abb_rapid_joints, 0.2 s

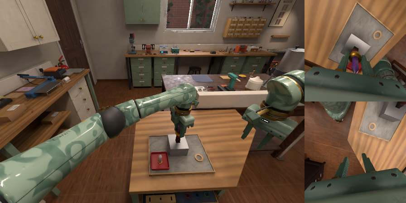R joints 114 43 -109 93 -108 99 -121, 515 -244 227, 0 0 -100, 67 74 0, 40. L joints 82 1 -72 56 108 -117 -141, 566 8 142, -1 -2 -100, -78 -62 2, 35. Torso joints 344. Base. Camera 149 24 579, 80 23 -56, 28 -96 0
T_ROB_R: MoveAbsJ [113.7,43.2,-108.9,93.2,-108.0,99.2,-121.4], vmax, fine, tool0;
T_ROB_R: g_MoveTo 40.1;
T_ROB_L: MoveAbsJ [81.6,1.1,-71.7,56.0,107.7,-117.1,-140.9], vmax, fine, tool0;
T_ROB_L: g_MoveTo 35.1;
Set_torso [343.8];
Set_base [0.0,0.0,0.0];

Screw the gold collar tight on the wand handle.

T_ROB_L: MoveAbsJ [81.7,1.2,-71.7,56.1,107.8,-117.3,-140.6], vmax, fine, tool0;
T_ROB_L: g_MoveTo 60.1;
Set_base [-0.1,-0.2,0.0];
